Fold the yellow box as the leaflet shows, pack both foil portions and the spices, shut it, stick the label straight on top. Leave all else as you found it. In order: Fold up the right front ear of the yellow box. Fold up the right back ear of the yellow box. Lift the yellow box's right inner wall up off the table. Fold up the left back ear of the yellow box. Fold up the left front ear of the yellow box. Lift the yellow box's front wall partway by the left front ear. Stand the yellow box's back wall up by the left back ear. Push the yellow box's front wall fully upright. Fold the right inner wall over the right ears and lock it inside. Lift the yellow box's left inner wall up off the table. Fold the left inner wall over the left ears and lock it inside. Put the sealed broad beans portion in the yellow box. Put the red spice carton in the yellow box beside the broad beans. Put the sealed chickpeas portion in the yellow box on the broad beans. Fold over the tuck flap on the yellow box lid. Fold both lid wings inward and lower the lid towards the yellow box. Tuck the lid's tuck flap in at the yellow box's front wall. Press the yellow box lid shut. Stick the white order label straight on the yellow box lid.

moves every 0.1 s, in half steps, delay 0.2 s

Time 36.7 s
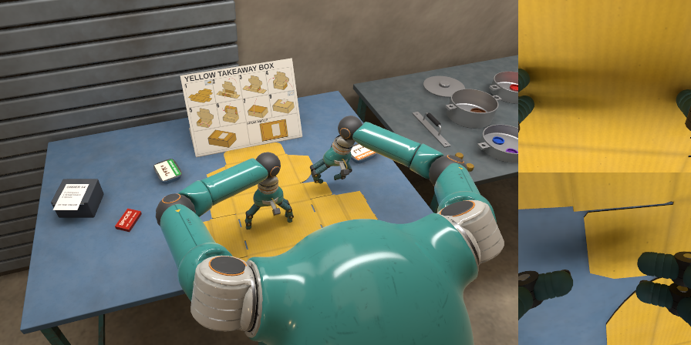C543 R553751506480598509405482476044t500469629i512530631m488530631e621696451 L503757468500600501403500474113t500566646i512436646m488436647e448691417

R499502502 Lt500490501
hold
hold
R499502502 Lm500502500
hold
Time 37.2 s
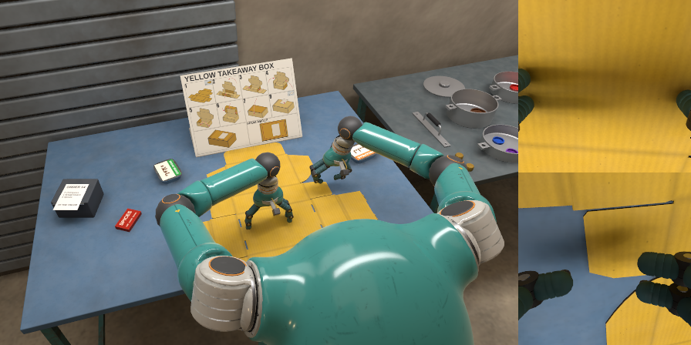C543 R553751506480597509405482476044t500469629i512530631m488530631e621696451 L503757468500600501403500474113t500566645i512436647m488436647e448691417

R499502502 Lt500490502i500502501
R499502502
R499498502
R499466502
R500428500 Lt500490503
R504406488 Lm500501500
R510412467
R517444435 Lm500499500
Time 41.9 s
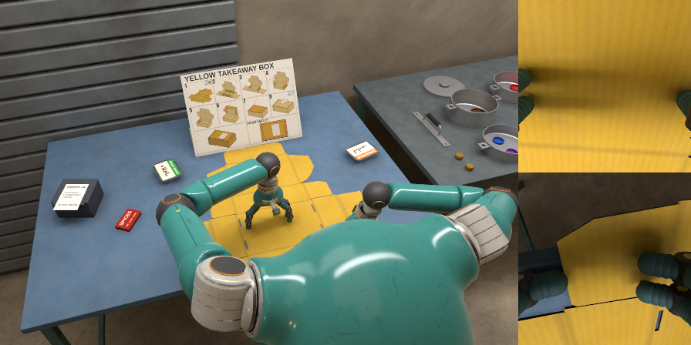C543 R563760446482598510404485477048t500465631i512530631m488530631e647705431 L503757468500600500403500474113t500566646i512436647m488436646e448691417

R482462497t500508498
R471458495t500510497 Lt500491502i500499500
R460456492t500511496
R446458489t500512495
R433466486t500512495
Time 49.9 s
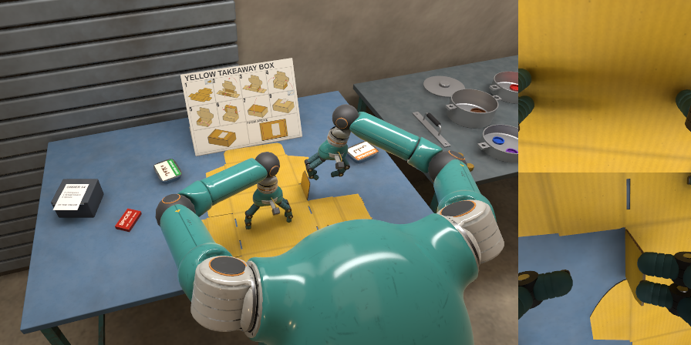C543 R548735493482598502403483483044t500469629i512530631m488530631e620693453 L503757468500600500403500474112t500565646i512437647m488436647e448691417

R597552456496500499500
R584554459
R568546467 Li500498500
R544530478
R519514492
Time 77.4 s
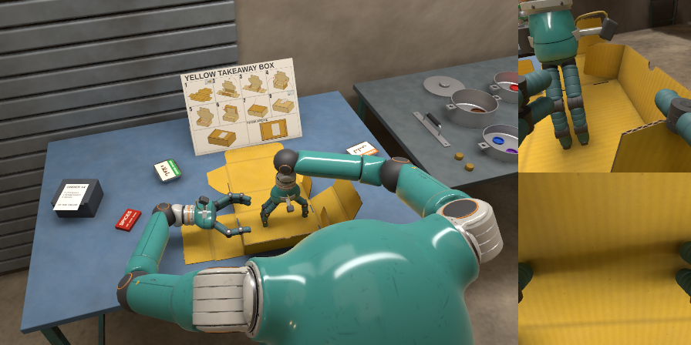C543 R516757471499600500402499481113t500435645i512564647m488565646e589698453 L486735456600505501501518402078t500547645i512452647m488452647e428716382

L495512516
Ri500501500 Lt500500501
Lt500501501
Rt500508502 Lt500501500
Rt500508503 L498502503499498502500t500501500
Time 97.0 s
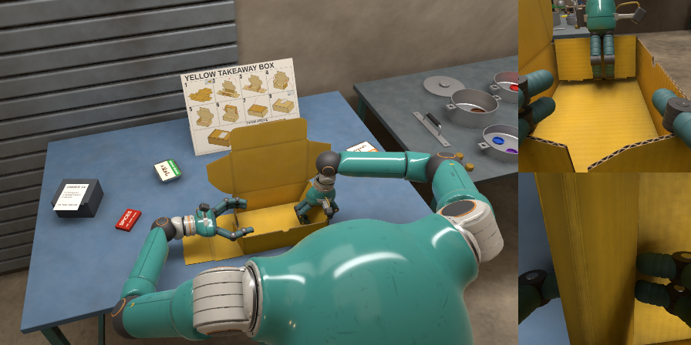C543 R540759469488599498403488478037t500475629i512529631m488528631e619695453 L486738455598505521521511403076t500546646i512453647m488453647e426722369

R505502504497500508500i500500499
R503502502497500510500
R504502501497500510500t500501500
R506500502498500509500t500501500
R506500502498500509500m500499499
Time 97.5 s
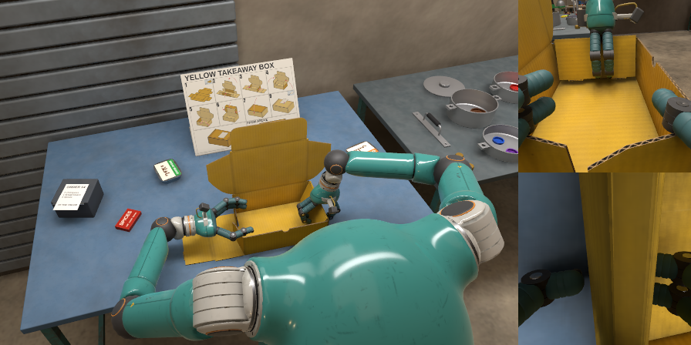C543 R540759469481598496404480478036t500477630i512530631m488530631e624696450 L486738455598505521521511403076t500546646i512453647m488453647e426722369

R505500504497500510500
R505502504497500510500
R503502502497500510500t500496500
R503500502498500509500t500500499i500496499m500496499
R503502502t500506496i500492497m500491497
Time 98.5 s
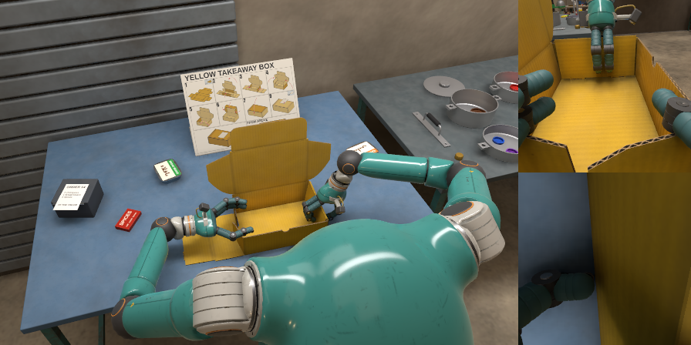C543 R542759469467594493408466479019t500486624i512522628m488522629e631697447 L486738455598505521521511403076t500546646i512453647m488453647e426722369

Rt500505499i500491497m500491497
Rt500506499i500490497m500490497
Rt500507498i500490496m500490496
Rt500507498i500490496m500489496
Rt500508497i500490495m500489495
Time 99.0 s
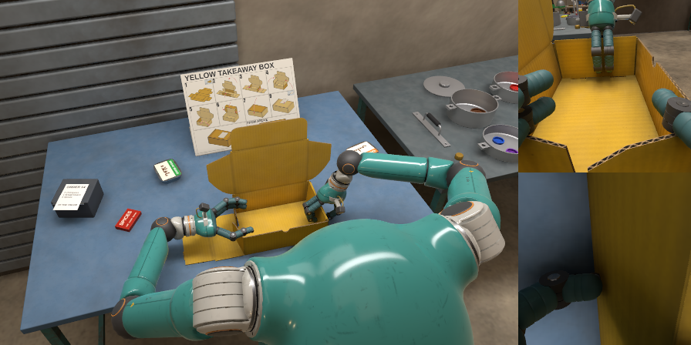C543 R542759469467594493408466479011t500490624i512518629m488518629e631697447 L486738455598505521521511403076t500546646i512453647m488453647e426722369

Ri500490496
Rt500508497i500490496m500489495
Rt500508497
R500502503
hold
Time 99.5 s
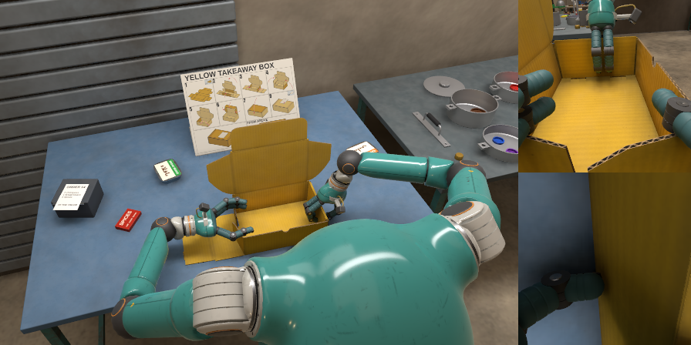C543 R542759469467594493408467479009t500491625i512517629m488516630e631697447 L486738455598505521521511403076t500546646i512453647m488453647e426722369

hold
hold
R499506502496500512500
R499508502493500522500
R499514502493500525500
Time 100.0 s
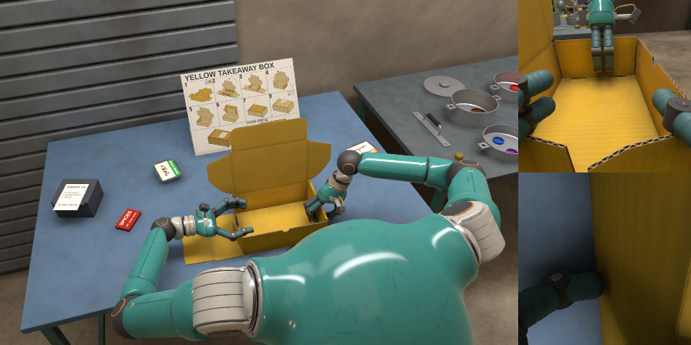C543 R542759469468594493408467479008t500491625i512516630m488516630e631697447 L486738455598505521521511403076t500546646i512453647m488453647e426722369

R500522503495500524500e527516478
R503522502495500519500
R505524504
R505524504495500514500
hold
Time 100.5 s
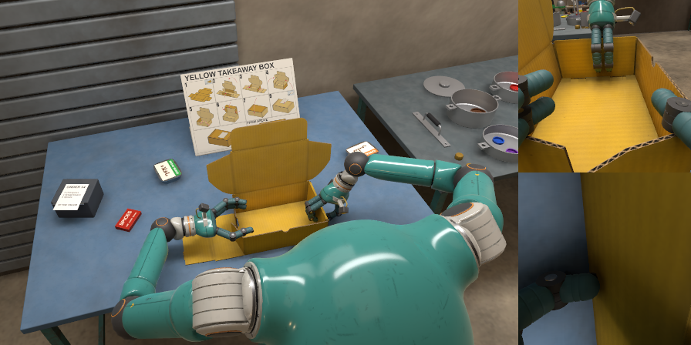C543 R541758469456590491413456480011t500488624i512516629m488515630e635698444 L486738455598505522521511403076t500546646i512453647m488453646e426722369

Rt500508498i500493496m500493496
R503522502496500512500t500503500i500498499m500497499
R503522502496500509500t500499500i500501500m500501500
R506522505497498508500
R509524504498500503500
R515524504498500496500
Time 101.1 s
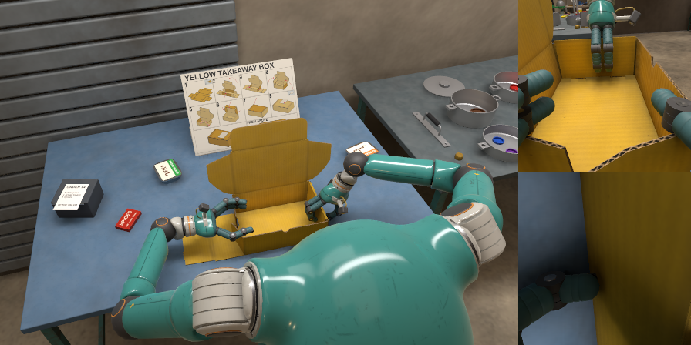C543 R541758469457590491412456480012t500487624i512517630m488517630e634698445 L486738455598505521521511403076t500546646i512453647m488452646e426722369

R516526502498500493500
R515530504
R513534503i500497499m500497499
R513534503i500496499
R513536503m500496499
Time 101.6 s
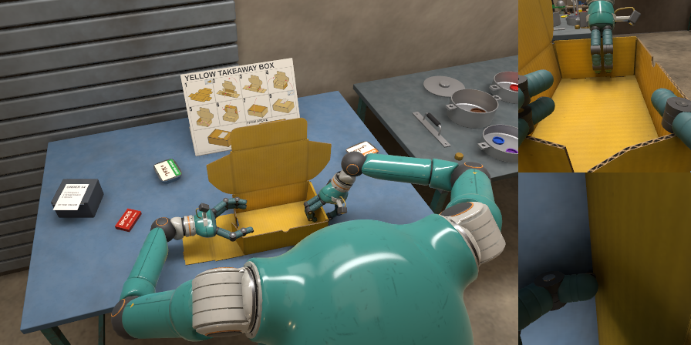C543 R542759469461592492411460479015t500487624i512519630m488519630e633697445 L486738455598505521521511403076t500546646i512453647m488453646e426722369

Ri500496499
Ri500495499m500496499
Rm500496499
hold
Rm500496499
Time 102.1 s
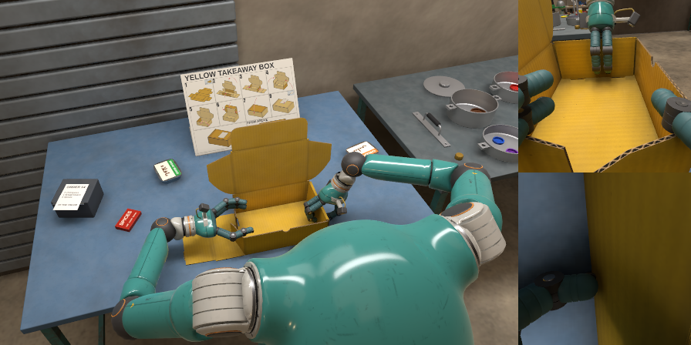C543 R542759470460592493411460479014t500487624i512518629m488518630e633698445 L486738455598505521521511403076t500546646i512453647m488452646e426722369

hold
hold
R510518500497500498500t500499500i500497499m500498499
R506506499496500495500t500488504i500507501m500508500
R503496500498500493500t500481506i500519507m500519505
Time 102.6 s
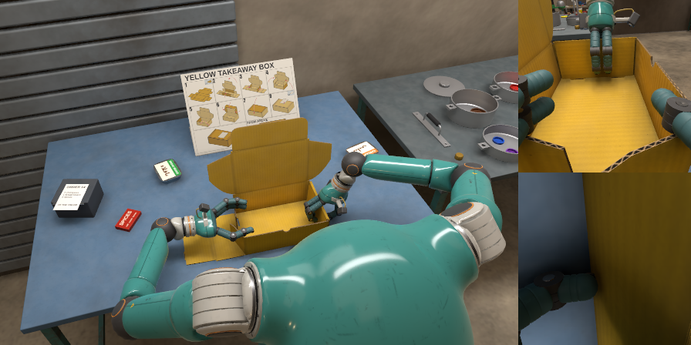C543 R542759470460592493411460479013t500487624i512517629m488517630e633698445 L486738455598505521521511403076t500546646i512453647m488452646e426722369

R500486500500500490500t500479514i500528517m500527516
R497468500503500487500t500479518i500527516m500525516
R499452502505500484500i500514509m500517511
R505446504506500479500i500503502m500513505 L507522500
R508442506504500475500i500497500m500503502 L513516503
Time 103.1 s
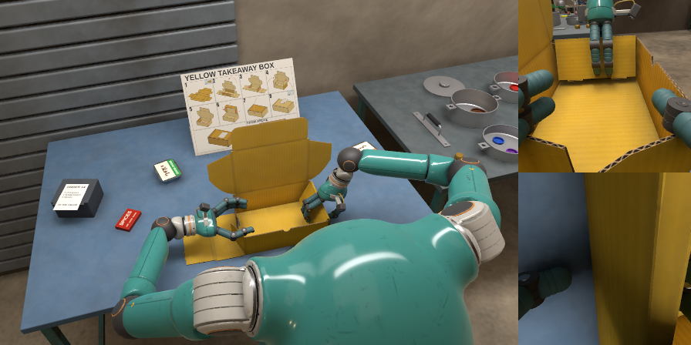C543 R543755469469595493408468479063t500464638i512544645m488543644e630694448 L486738455598506521521511403076t500546646i512453647m488453647e426722369

R510440510504500475500i500496500m500495500 L512494501
R513440513505500474500t500498500i500495500m500491499 L498468496e486486492
R519446512505500476500t500498500 L463456479e471474475
R524456511505500481500i500496500m500496499 L429462461t500501500i500499500e464470458
R531486509501500488500i500499500m500497499 L423478456
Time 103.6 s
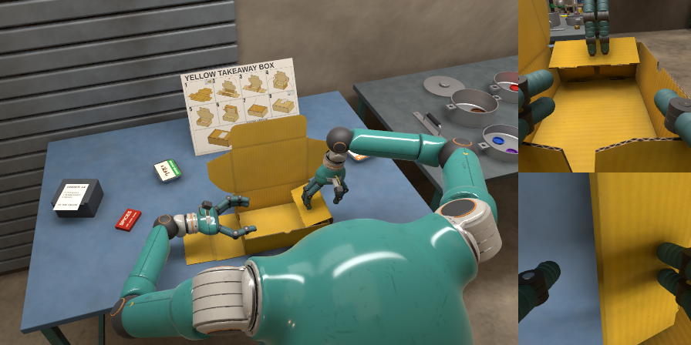C543 R546739472490600498403490478074t500456646i512547647m488549648e624683455 L488735455598506521521512403078t500548646i512453647m488453647e425721368

R530510507499500494500m500497499 L437486464
R519524505i500501500 L465494480
R509528502
Rm500500501
R503526500m500500501
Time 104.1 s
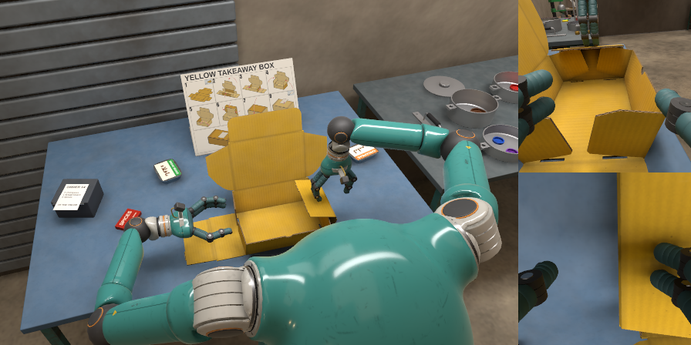C543 R552733474499600500403499478073t500454646i512545646m488544646e625678455 L471727446597505522521513403079t500549646i512453647m488453647e418715359

Ri500498502 L500504503
Ri500497502m500500501
hold
Ri500496502
hold
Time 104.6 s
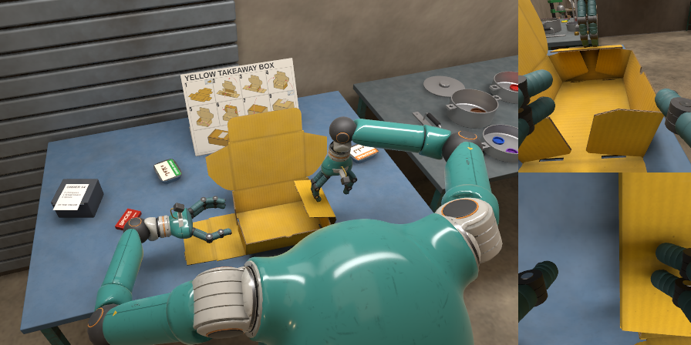C543 R552734474497600500403497478074t500454646i512546646m488544646e626679454 L471728446598505521521513403079t500549646i512453647m488453647e418715360

R504528501i500495502
R506536502i500494502
R506542502
R508546503i500493502
R509550504501500488500i500492502m500498501
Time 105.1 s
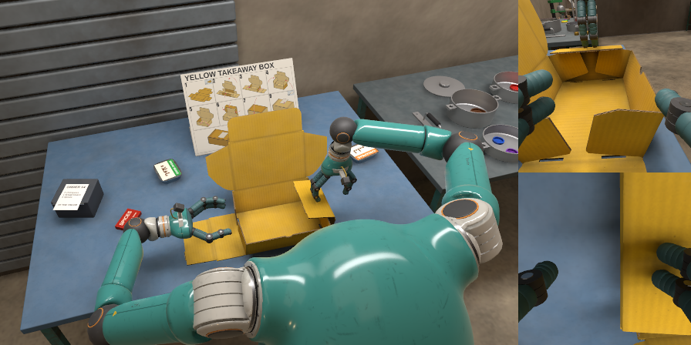C543 R551734474495600500403495477075t500454646i512547646m488545646e626679454 L471728446598505521521513403079t500549646i512453647m488453647e418715360

R511552506i500489503m500496502
R514550505i500486503m500493502
Ri500484502m500490502
Ri500484501m500490501
Ri500483500m500490501
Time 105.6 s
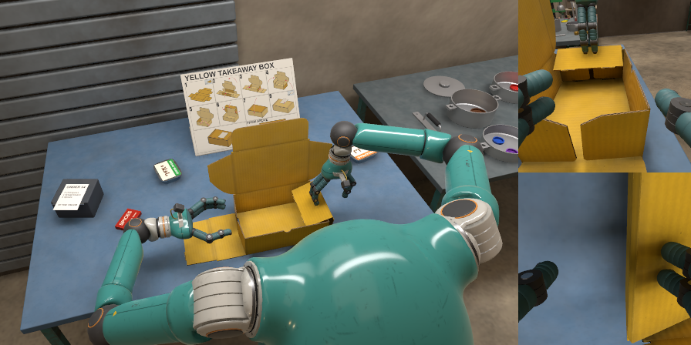C543 R552738474494600499403494476078t500455646i512550647m488549647e626681454 L471728446598505521521512403079t500549646i512453647m488453647e418715360

Ri500483500m500490501
Ri500483500m500490501
Ri500483499m500490500
Ri500482499m500490500
Rm500490500
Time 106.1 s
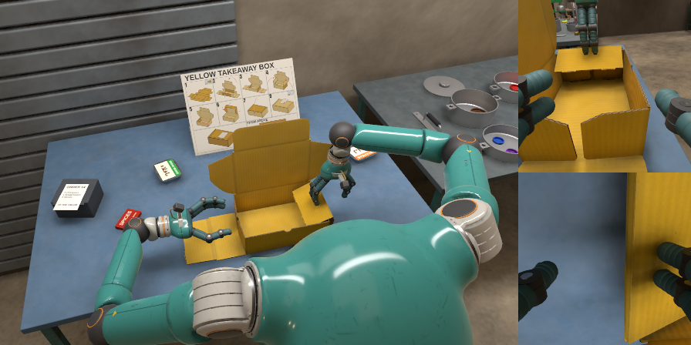C543 R551738474495600500403495476075t500454646i512547647m488546647e626681454 L471728446598505521521513403079t500549646i512453647m488453647e418715360

hold
Rm500494501
Rm500496501
Rm500499502
Ri500492501m500501502
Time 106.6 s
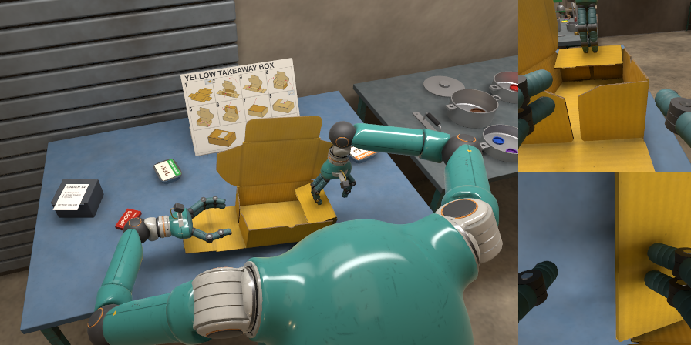C543 R551738474495600500403496476068t500454646i512540646m488539646e626681454 L471728446598505521521513403079t500549646i512453647m488453647e418715360

Ri500494501m500503502
Ri500495501m500504502
R503526500i500495501m500505502
R495522496499502494500i500495501m500505502
R494520495498502499500i500495501m500505502
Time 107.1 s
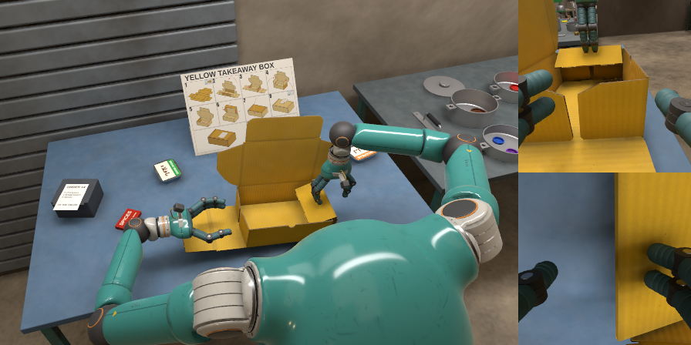C543 R551738474496600500403496476069t500454646i512541646m488540646e626681454 L471728446598505521521513403079t500549646i512453647m488453647e418715360

R497516498498502503500m500503501
R498512496497502508500
R494512495496500512500i500495500m500500499
R489512494496500515500m500499499
R486510492495500519500i500498500
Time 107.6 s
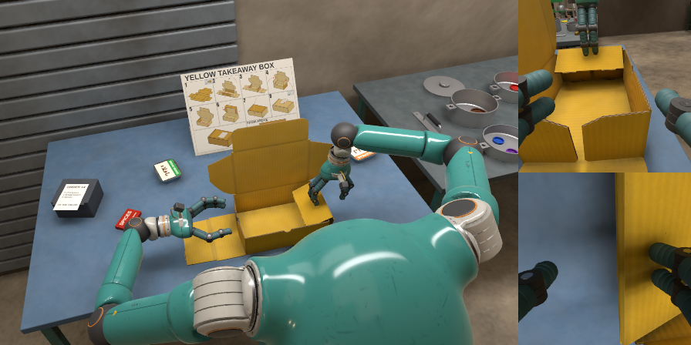C543 R549739473489599497403488478072t500454646i512541647m488545648e627682453 L471728446598505521521513403079t500549646i512453647m488453647e418715360

R485510493496500522500i500501500e523510487
R486510495496500522500i500502500
R488510493494498521500i500503500
R488512493494500518500i500504500
R491508496496500515500i500504500
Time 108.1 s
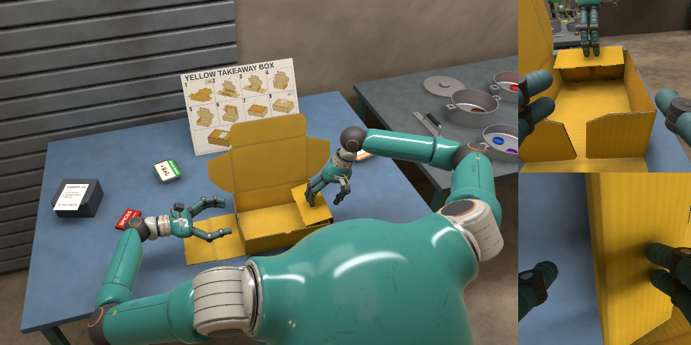C543 R546740472472596494406472479070t500454646i512539647m488544647e632685450 L471727447598505521521513403079t500549646i512453647m488453647e418715360

R494506498499500512500
Ri500503500
R498504499499500502500
hold
hold
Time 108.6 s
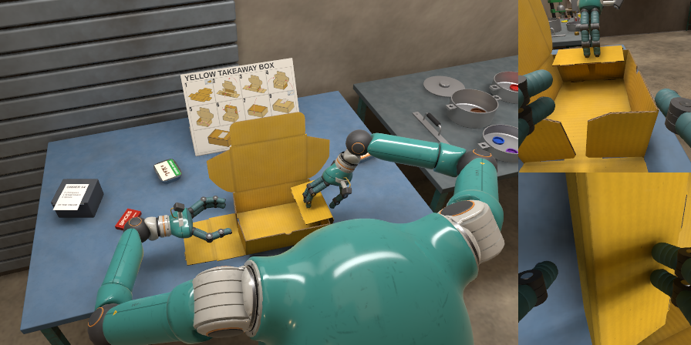C543 R543741471460591491411460479073t500454646i512544647m488544647e635689448 L471728446598505521521513403079t500549646i512453647m488453647e418715360

hold
Ri500499500
Rm500500499
R500504497
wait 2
R500504497499500502500t500502498i500500499 L520494520485496496500
R497506498499500504500t500507492i500500499 L543486543472494494500
R494506498498500506500t500511487i500501500m500499500 L556482553466492492500
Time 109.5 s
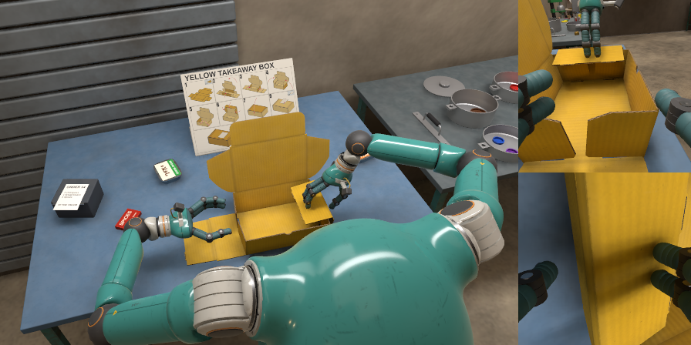C543 R543742471460591491411459480073t500454646i512545647m488544646e635689447 L471728447598505521521512403079t500549646i512453647m488453647e418715360

R494506498498500506500t500511486i500500501 L557486554464492490500
R492506497500500507500t500508496i500496500m500496500 L544504541472494491500e510500536
R492506497498500509500t500501506i500494499m500495500 L531524526479494494500
R492508497498500509500t500496508i500494498m500495499 L517536508
R492506497498500506500t500496506 L507538498
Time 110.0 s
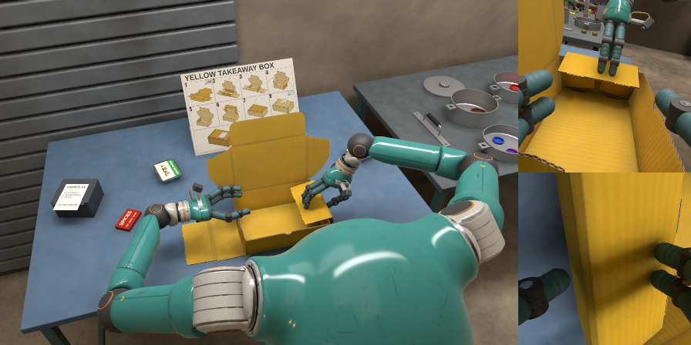C543 R542743470455589490413454480059t500467632i512544646m488543646e636691446 L484725459597505525526483405079t500549646i512453647m488453647e421715369

R492506497498500506500 L503534487500500500500
R495508496498500506500 L503526480500502500500
R497506498t500501500 L504520478
R497504498 L503518482502502501500m500499500
L499518489512504504500m500498500
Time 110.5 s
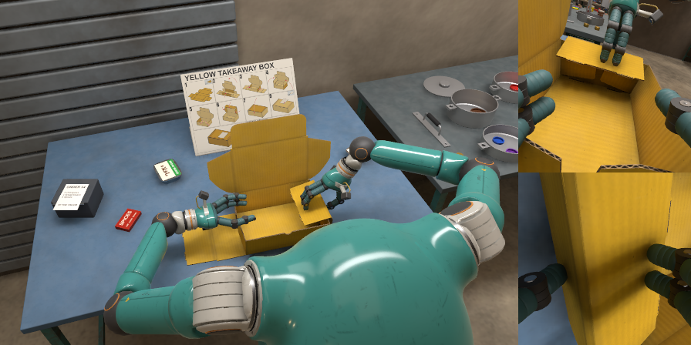C543 R540744469449585489417448481059t500463641i512540645m488539645e638693445 L487733458596505526527479406079t500549646i512453647m488453647e423719369

R498502499500498500500 L498520493525504507500m500497500
L498522493528504506500
L498520493525506507500m500497500
L498518496521506506500
L498514499516504505500
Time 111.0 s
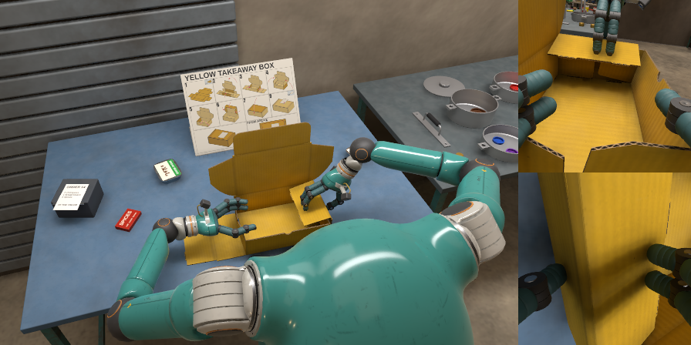C543 R539744469448585488417447481059t500463641i512539645m488539645e637694445 L487737455597505524525496403078t500549646i512453647m488454647e425721367

L497512500510502503500m500498500
L496512505506500502500
L497514508506500502500
L497514508
Lm500501500
